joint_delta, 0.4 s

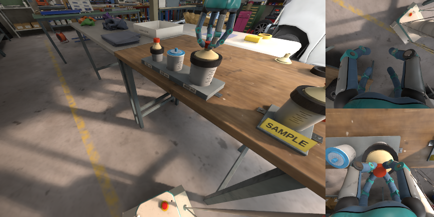R joints 57 62 -50 106 -98 96 79, 446 -296 148, 1 1 -100, -90 44 0, 21, tips 0 -17 121, 17 0 122, 0 17 122, -17 0 122. L joints 78 96 -74 126 -78 82 -44, 348 381 217, 0 0 -100, 0 -100 0, 58, tips 0 35 123, 35 0 123, 0 -36 123, -36 0 123. Torso joints 504. Base. Head -21 46. Camera 149 -28 248, 65 -25 -72, -36 -93 0

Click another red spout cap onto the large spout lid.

R504501501500506506501485t500527481i461500467m500462466r539500467 L501500500500501501500501t500500500i500500500m500500500r500500500 B500500500
